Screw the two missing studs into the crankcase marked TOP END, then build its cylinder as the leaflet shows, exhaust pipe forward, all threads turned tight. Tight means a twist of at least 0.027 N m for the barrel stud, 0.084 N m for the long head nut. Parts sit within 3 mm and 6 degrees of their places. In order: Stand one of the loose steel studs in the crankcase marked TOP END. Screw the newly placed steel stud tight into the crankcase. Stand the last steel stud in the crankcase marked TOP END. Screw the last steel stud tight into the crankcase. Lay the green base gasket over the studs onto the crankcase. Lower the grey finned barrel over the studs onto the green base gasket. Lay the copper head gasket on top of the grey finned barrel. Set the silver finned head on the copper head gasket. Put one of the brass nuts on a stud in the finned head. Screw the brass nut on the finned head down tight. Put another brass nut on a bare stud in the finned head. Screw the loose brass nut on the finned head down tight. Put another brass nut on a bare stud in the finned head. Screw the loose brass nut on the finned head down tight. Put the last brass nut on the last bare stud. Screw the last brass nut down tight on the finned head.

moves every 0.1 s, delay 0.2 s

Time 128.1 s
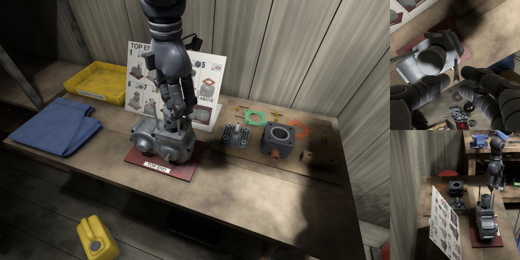C548 R486579341501600500566499425013t500481676i515518678m485517678e589456319

R501498498501449501500
R502499498500449501500e500491491
R502499498500449500500
R502499499501450500500
R501499500501450500500e498492491
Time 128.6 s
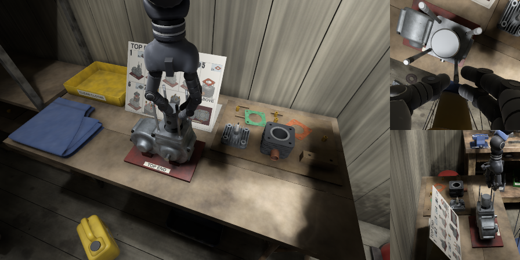C548 R488580341500600499600500508013t500481676i515518678m485517678e588451314

R502499501500451500500t500502500i500497500m500497500
R501499501500451500500t500504500i500495500m500495500e497491490
R501499501500451500500
R501499501501451500500t500504500i500495500m500495500
R500499502501451500500t500504500i500495500m500495500e495491491
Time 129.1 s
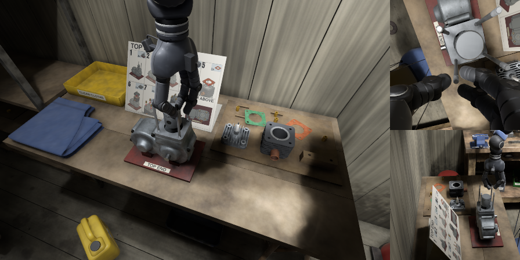C548 R489579341500600500556500583008t500484676i515515678m485514678e586446309

R500499502500455500500i500495500m500495500
R499499501500473500500t500504501i500500499m500496500
R499499499500491500500t500499500i500499499m500499499
Rt500506497i500494497m500496497
R499499499t500510494i500489496m500492496
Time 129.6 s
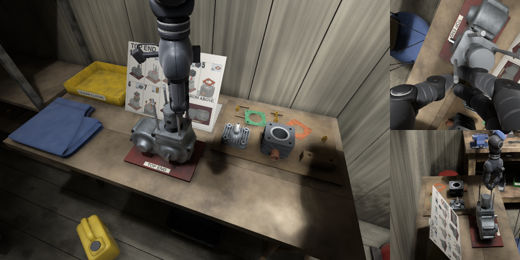C548 R490579342500600500491500600000t500488677i515512678m485508678e583442305

R499499499500505500500t500508496i500491497m500494498
R498499498500521500500t500505498m500498500e503504504
R498499497500539500500t500505498m500499500
R497499496500547500500t500507497i500492497m500498499
R497499496499549500500t500509496i500490496m500496498e506510511
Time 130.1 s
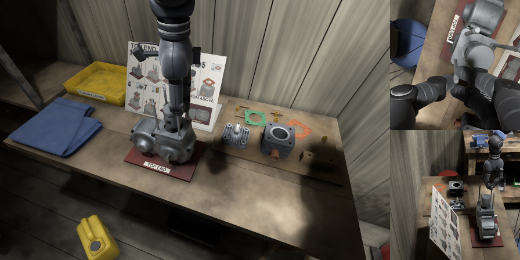C548 R490579342500600500511500599000t500490675i515510678m485504676e584442305

R496499497499549500500t500511495i500488495m500494497e504509510
R496499497500549499500t500513494i500487495m500493497
R496499498500549499500t500514493i500485494m500492496
R495499498500550500500t500515492i500485493e505512511
R495499499500551500500t500515493i500484493m500492496e504511511
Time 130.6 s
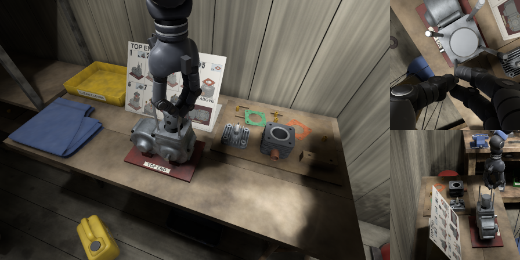C548 R489580341501600500583500555000t500490675i515510678m485502675e586447310

R496499500499551500500e503511511
R496499500499552500500
R496499501500551500500
R496499501500551499500e502512511
R497499502500551499500e502511510
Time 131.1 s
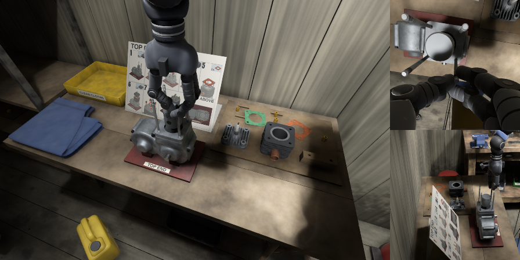C548 R487580341500600500594500467000t500491675i515510678m485501675e588453315

R497499502500551500500
R498499502500552500500e505512510
R499499503499552500500
R499499502499551500500e503511509
R500499502500551500500
